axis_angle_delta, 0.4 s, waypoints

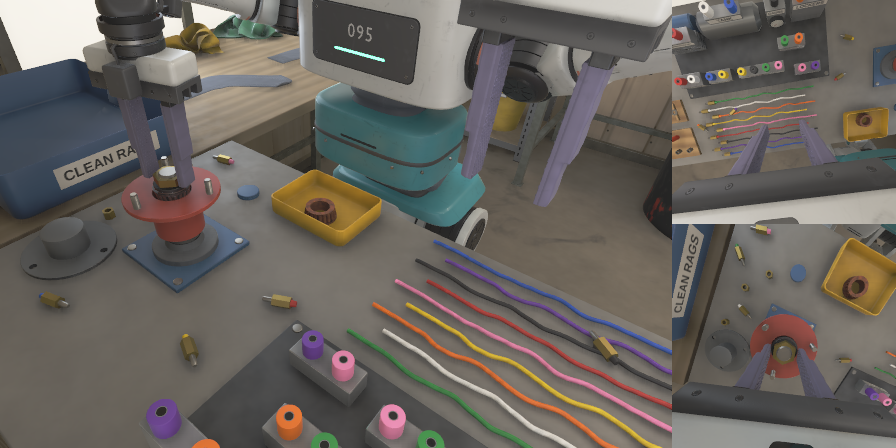R 472 -83 993, 0 0 -100, -30 95 0, 49. L 379 340 1118, 0 0 -100, 0 -100 0, 56. Base. Camera 740 432 1326, -62 -49 -62, -63 77 2

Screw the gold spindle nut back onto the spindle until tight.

right position: 0.0 0.0 0.0; rotation: 0.20 0.14 0.97 0.2; gripper: 2.7
left position: 0.0 0.0 0.0
base: 0.0 0.0 0.0
